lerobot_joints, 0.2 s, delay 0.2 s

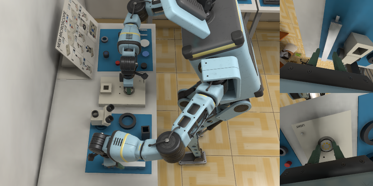R joints 102 5 -97 90 -104 81 -93, 427 53 54, -1 1 -100, 0 100 1, 38. L joints 104 59 -98 77 -85 95 16, 450 465 66, -42 1 -91, -1 -100 0, 42. Torso joints 410. Base. Camera 370 1084 1585, 0 -55 -84, -100 -1 1
{"right_j1.pos": 101.6, "right_j2.pos": 4.9, "right_j3.pos": -97.4, "right_j4.pos": 89.9, "right_j5.pos": -104.1, "right_j6.pos": 80.9, "right_j7.pos": -93.1, "right_grip.pos": 35, "left_j1.pos": 104.1, "left_j2.pos": 59.5, "left_j3.pos": -97.8, "left_j4.pos": 76.6, "left_j5.pos": -85.0, "left_j6.pos": 94.7, "left_j7.pos": 16.2, "left_grip.pos": 38, "t1.pos": 410.3, "forward.pos": 0.0, "left.pos": 0.0, "turn_left.pos": 0.0}

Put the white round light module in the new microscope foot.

{"right_j1.pos": 101.1, "right_j2.pos": 4.7, "right_j3.pos": -97.8, "right_j4.pos": 89.5, "right_j5.pos": -104.6, "right_j6.pos": 80.4, "right_j7.pos": -93.2, "right_grip.pos": 0, "left_j1.pos": 104.1, "left_j2.pos": 59.5, "left_j3.pos": -97.8, "left_j4.pos": 76.6, "left_j5.pos": -85.0, "left_j6.pos": 94.7, "left_j7.pos": 16.1, "left_grip.pos": 38, "t1.pos": 410.4, "forward.pos": 0.0, "left.pos": 0.1, "turn_left.pos": 0.0}
